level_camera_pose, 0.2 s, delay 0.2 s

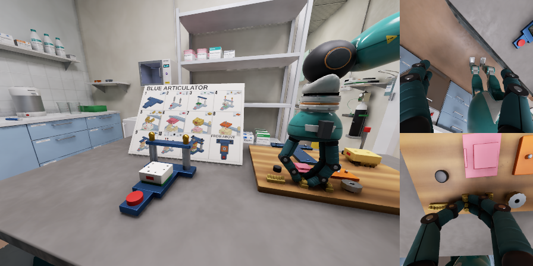R 235 170 269, 0 100 -1, 96 0 -27, 6, tips 0 -12 145, 12 11 146, -12 11 146. L -326 -24 79, 0 100 0, 91 0 41, 126, tips 0 75 145, 12 -74 147, -12 -74 147. Base. Head -24 14. Camera 208, 0 25 97, 100 0 0
R559543317500600499596500473006t500500500i500500500m500500500 L418494270500600500591500541126t500500500i500500500m500500500 B500500500 E500500

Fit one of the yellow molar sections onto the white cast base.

R559541317500600499596500473000t500506497i500496498m500496499 L419494270
